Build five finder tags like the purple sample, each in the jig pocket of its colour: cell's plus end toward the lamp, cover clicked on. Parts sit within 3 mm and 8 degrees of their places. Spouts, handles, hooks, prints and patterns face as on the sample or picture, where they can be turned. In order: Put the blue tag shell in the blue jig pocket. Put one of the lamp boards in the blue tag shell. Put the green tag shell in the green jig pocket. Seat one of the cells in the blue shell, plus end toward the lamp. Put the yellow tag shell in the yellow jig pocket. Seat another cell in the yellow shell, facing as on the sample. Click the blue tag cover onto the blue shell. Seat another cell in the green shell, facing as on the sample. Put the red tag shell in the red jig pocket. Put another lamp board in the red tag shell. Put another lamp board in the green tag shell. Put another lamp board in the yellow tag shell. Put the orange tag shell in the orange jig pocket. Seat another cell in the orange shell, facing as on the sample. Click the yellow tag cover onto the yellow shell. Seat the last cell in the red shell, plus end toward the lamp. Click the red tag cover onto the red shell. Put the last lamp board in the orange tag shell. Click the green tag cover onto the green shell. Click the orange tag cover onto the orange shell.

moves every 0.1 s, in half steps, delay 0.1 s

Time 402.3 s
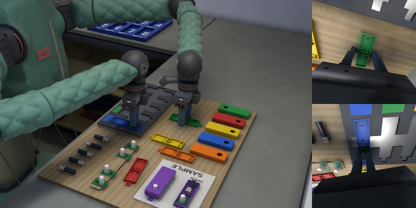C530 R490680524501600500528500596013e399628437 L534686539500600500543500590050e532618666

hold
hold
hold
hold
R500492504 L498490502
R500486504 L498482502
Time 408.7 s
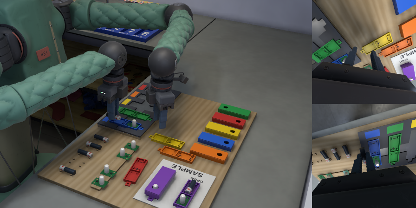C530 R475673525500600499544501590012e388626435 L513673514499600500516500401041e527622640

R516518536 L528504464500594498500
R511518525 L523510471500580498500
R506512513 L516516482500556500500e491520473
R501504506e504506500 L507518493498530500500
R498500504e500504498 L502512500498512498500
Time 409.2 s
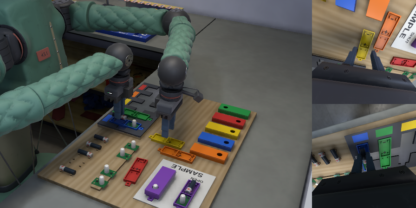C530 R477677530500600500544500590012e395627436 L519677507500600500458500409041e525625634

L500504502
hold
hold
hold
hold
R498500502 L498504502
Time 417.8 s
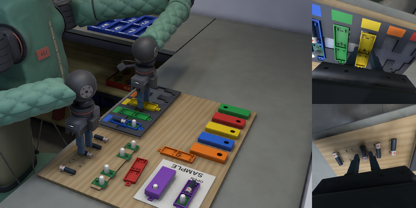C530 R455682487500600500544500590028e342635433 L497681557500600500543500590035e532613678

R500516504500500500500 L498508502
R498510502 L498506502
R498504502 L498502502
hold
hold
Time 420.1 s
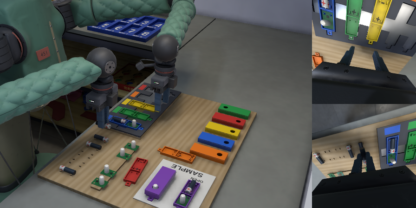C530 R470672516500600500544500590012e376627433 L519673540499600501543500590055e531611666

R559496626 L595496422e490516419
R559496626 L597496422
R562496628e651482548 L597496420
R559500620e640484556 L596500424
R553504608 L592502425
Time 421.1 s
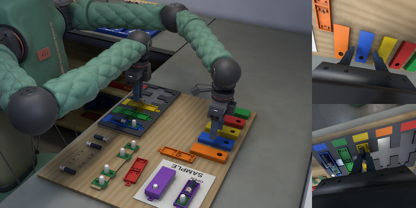C530 R492677560500600500544500590012e430622452 L558677508499600500543500590055e523618631

R498500502
hold
hold
hold
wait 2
L496496502
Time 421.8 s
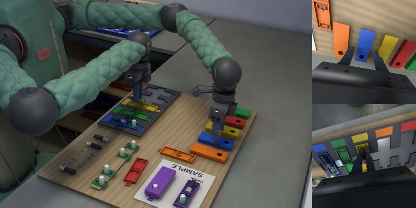C530 R492677560500600500544500590012e430623451 L558677508499600500543500590055e523619631

hold
hold
hold
R500500502 L498504502
R498504502 L498512502
R498508504 L498522502
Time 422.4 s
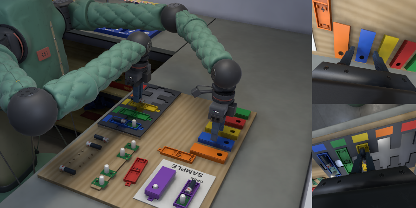C530 R492678560500600500544500590012e430623451 L558678508499600500543500590055e523619631

R498510504 L498526502
R498508502 L498526502
R498508502 L498520502
R498504502 L498510502
R500502502 L498502504
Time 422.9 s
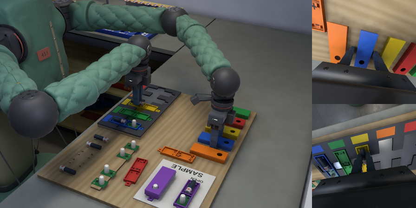C530 R492681560500600500544500590012e430625451 L558684508500600500543500590055e524623630

L498498504
hold
hold
R498500502500500500510 L498498502500500498475
R498500502500500500508
L498496502
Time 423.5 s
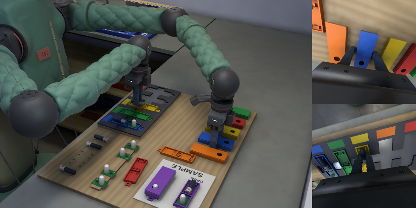C530 R492681560500600500544500590022e430625451 L558685508500600500543500590043e524623631

hold
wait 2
R498494502
R498484502e500492502
R498476502e500492502
R498478504e502494504
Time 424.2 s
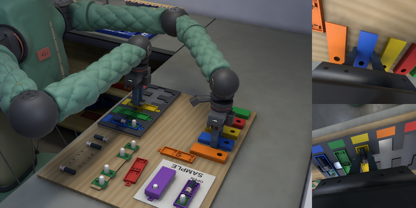C530 R492679560500600500544500590020e430622451 L558685508500600500543500590042e524623631

R498488504
R500494502
hold
R498498502500500500479
hold
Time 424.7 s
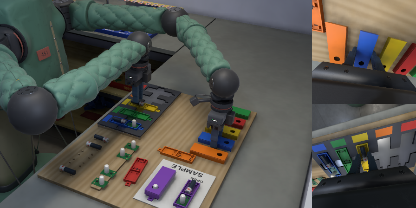C530 R492677560500600500544500590020e430622452 L558685508500600500543500590042e524623631

hold
hold
R500498502
R500506502
R498512502
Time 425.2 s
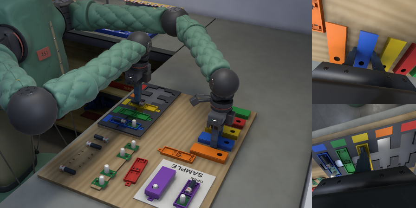C530 R492677560500600500544500590000e430622451 L558685508500600500543500590042e524623631

R498518502
R498522502
R498526502
R498532502
hold
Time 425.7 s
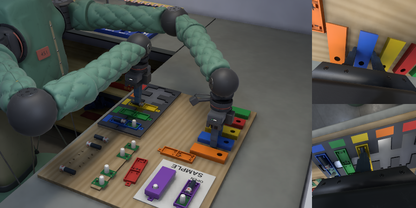C530 R492679560501600500544499590000e430623451 L558684508500600500543500590042e524623630

R498532502
hold
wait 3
L500496502
L502496502
hold
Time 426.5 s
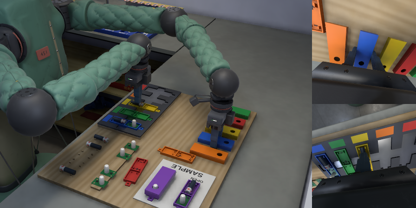C530 R492679560501600500544500590000e430624451 L558685508500600500543500590042e524623630

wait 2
R498526502
R498518502
R498498500
R496476498498504500500
R488458485498516500500
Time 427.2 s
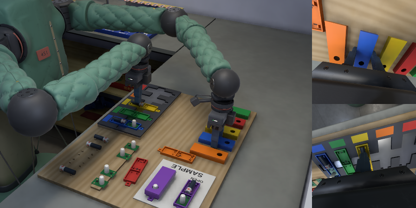C530 R492678559500600500545500590000e429623451 L559685508500600500543500590042e524623630

R478452468500534500528e457478479 L497494504
R464468438500562500500e423488459 L497490504
R453482413500588500500e395500448 L494482503
R443494396500602500500e377512446 L490464503
R440496388500612500500e365514450 L481450506
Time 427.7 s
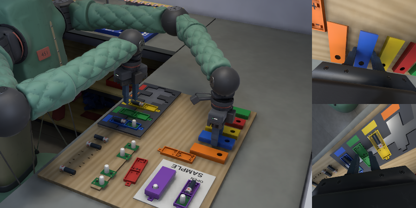C530 R483671542500600500587500550028e408620442 L558682508500600500543500590042e524621631

R440498386500614500500 L454444516
R440498388498612500500 L424450523e505476522
R440498384498616500500 L393468533500500502500e508478533
R440496386498616500500 L372484538e508484535
R440498386500614502500 L362496539e508492531
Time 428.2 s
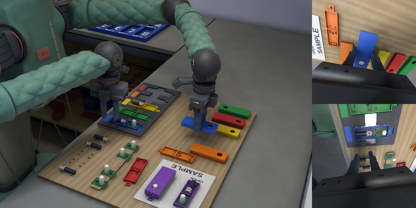C530 R468671512501600500588500452028e371625432 L537672514501600500543500590042e526613641

R442498386500614502500 L358498539e507498521
R442498386498612500500 L358500539e504496514
R442500386498614500500 L358500539e501494508
R440506386498614500500 L358500539e498494500
R443512394500606500500 L365498536e497496492
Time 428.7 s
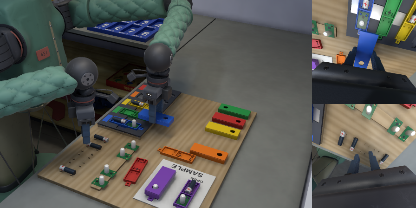C530 R453672482500600500507500400028e338633433 L501672523500600500543500590042e527608647

R453522413498588500500 L389502531e497498488
R468526433498566500500 L414504524
R482522466498538500500 L451504514
R492512485498518500500 L477502507
R498502498
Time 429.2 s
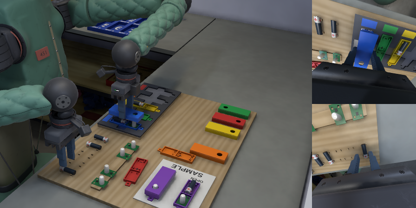C530 R445677467500600500457500410028e324637436 L483673528500600500543500590042e526607646

R498498502500500500500 L497498504
R498496502
hold
hold
hold
L500500502
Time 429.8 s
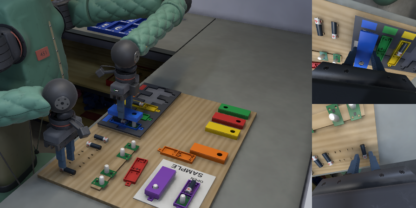C530 R445678467500600500457500410028e324637436 L482673528500600500544500590042e526607646

R500498504
hold
hold
hold
R498502502 L498504502
R498510502 L498512502
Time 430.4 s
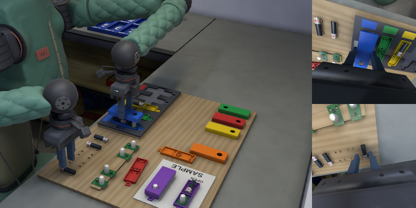C530 R445678467500600500457500410028e324637436 L483674528500600500543500590042e526607646

R498520502 L498518502
R500524502 L498518502
R500524502 L498516502
R498516502 L498514502
R498510502 L498510502
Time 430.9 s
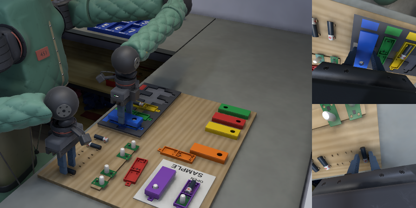C530 R445684467500600500457500410028e323638437 L483679528500600500543500590042e527610645

L498508502
L498506502
L498504502
hold
R498498502
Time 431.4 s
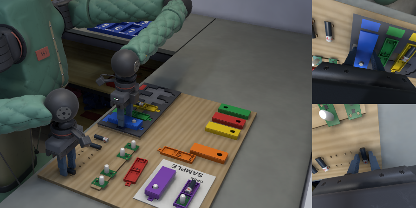C530 R445685467500600500457500410028e323638437 L482681528500600500543500590042e527611645

hold
hold
R500496502500500500479 L500506502
L500512502
L500520504
L498526504
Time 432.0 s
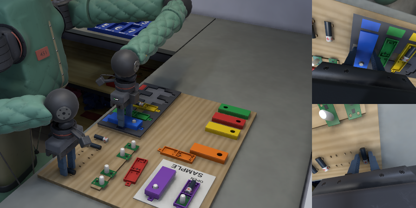C530 R445685467500600500457500410013e324638436 L482681528500600500543500590042e527612645

L498530502e501518492
L498532502
hold
hold
hold
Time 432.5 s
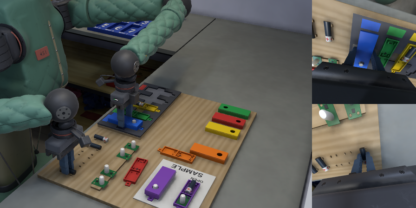C530 R445685467500600500457500410012e324638436 L483681528500600500543500590042e527612645

L498518502
L498506502
L498502502
L498498502500500500510
L498498502500500500509
hold
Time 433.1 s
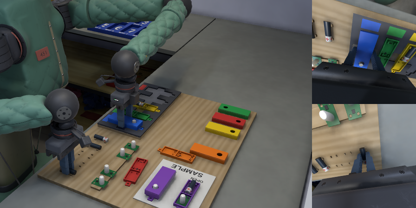C530 R445685467500600500457500410012e324638436 L483681528500600501543500590052e527612645

L498496504
hold
R498492502 L498492504
R498484502 L498486502
R498466502 L500472500
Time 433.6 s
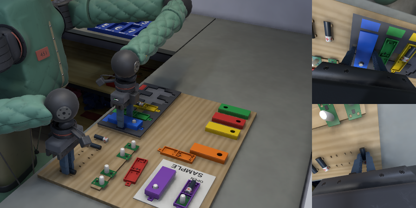C530 R445684467500600500457500410012e324638436 L483680528500600500543500590051e527611645

R498450504 L500462498498504500500
R498438504 L504462483498516500500
R498442502 L510474463500534500500e487500457
R498456502 L519486425500560500500
R498474502 L526494396500582500500
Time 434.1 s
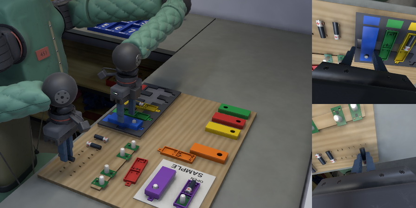C530 R445671467500600500457500410012e325637436 L485673519499600500564500577051e525609639

R500490502 L531500386500592500500
L531498386498594498500e459532392
L531500386498596498500e453532393
L529502386498596498500e447536392
L526512396498586498500e445538396
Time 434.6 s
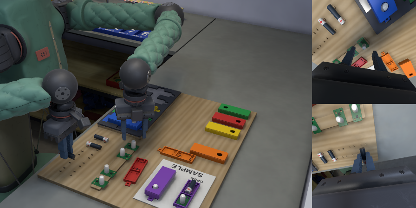C530 R445671467500600500457500410012e325637436 L493674490499600501600501506051e515617614

L522520413498572498500e449538413
L517520440498550498500e460534436
L509512471498526498500e475524459
L503504492498510498500e485514476
hold
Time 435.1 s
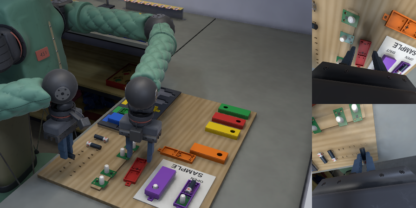C530 R445671467500600500457500410012e326636436 L497678476500600500595500468051e508622603

L498498502500500500500
hold
hold
hold
L500502504
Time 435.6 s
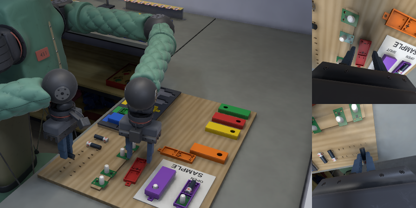C530 R445671467500600500457500410012e325637436 L497679476500600500595500468051e508622602

L500508504
L498516502
R498496502 L498520502
L498518502
L500512502
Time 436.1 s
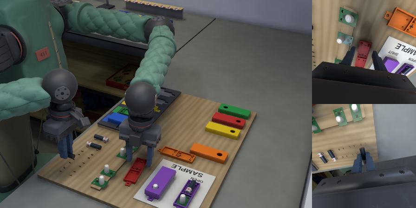C530 R445671467500600500457500410012e325637436 L497683476500600500595500468051e508625602

L498506502
L498504502
hold
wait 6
L498496502500500500478
hold
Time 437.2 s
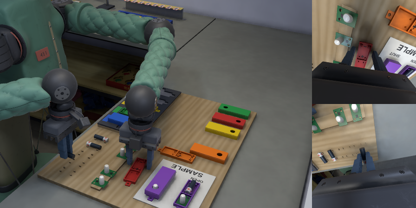C530 R445671467500600500457500410012e325637436 L497685476500600500595500468051e508626602

hold
L498496504
hold
L498496502500500500493
L498492502500502500504
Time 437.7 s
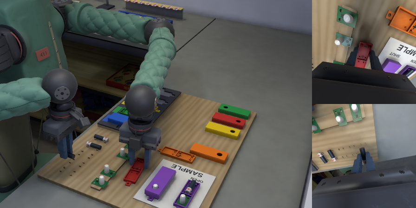C530 R445671467500600500457500410012e325637436 L497684476500600500595500468035e508626602

L498488502
L499474506498498500500
L500456514498496500500e498482500
R501496506500498500500 L502444536500488500500
R503496510498492500500 L504446564500478500500
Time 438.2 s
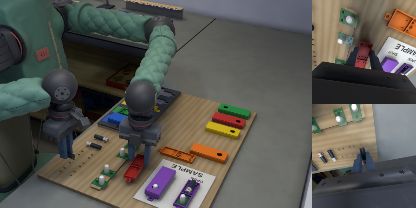C530 R445671467500600500457500410012e326636436 L497678477500600500595500469035e510621606

R509496525498476500500 L508460598500466500500
R522496546500452500500 L511476626500456500500e554482598
R532496569500426500500 L511490642500448502500e556486614
R540496584500406500500 L511496646500448502500e550490615
R546498595500392500500e591472485 L510496648502446502500e545494622
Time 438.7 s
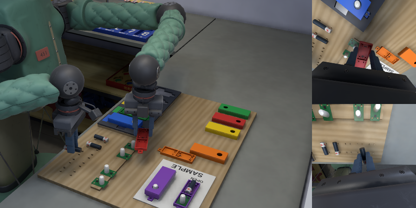C530 R451670478500600500496500400012e337634434 L499672505500600499600500504035e524615634

R548498597500388502500e599470488 L509496646502446502500e539496620
R546496597500386500500e604472492 L509498644502448502500e531496623
R548498601502384500500e610476495 L512498650500446500500e526496632
R548496601502386500500e613478501 L510498648500446500500e520500633
R548496601502386500500e618480506 L510498648502446502500e512498634
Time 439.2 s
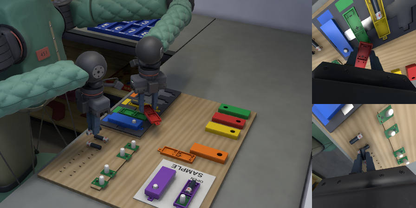C530 R463671502500600500582500442012e363626432 L502672542500600499587500548035e532612669

R548496601500384500500e622482511 L512500648502446502500e504496632
R548498599500386500500e623486515 L511498646502448500500e496496637
R546496599502388500500e621488522 L509500638500450500500e492506632
R546498601502384500500e624492527 L507510628500454502500e487512624
R546502595502390500500e619496532 L506520602500462502500
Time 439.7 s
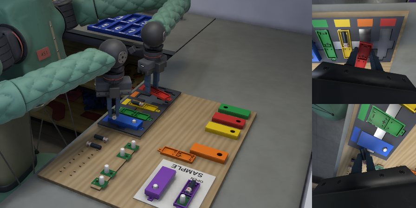C530 R476671527500600500592500539012e394621437 L505672578500600499557500582035e530611704

R543512586500400500500e609502533 L504526568502476500500
R532520567500422500500 L502524536502488500500
R519526544500450500500 L500516514
R509522523502474498500 L498506502500498500500
R503516510
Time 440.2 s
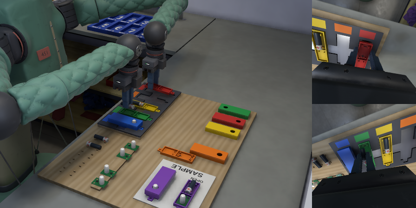C530 R484676544499600500546501589012e412623443 L506678590500600500544500590035e529613713

R498506504500496500500
R498500502
hold
hold
hold
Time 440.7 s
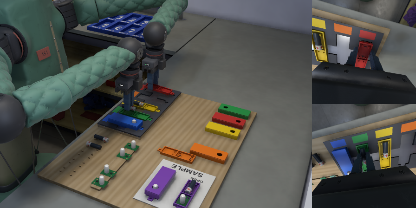C530 R485677545499600500543500590012e413624443 L506678590500600500543500590035e529614713

hold
hold
R498496500
hold
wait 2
R498500502 L500502502
